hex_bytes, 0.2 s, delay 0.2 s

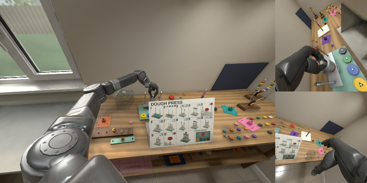R 515 146 251, 0 100 0, 42 0 91, 96, tips 15 -12 123, 21 106 124, 4 106 125, -13 107 122, -28 104 102. L 122 477 588, 3 100 1, -96 4 -26, 8, tips 14 -36 124, 23 -59 125, 7 -59 126, -10 -43 56, -22 -42 51. Base. Head 40 36. Camera 643, 0 60 80, 100 1 0

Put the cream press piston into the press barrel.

800800800800800800000800800800800800800800800800800800800800800800800800800800800800E8D80086981A8037CC80D80A7BE81A800800800800800800800800800800800
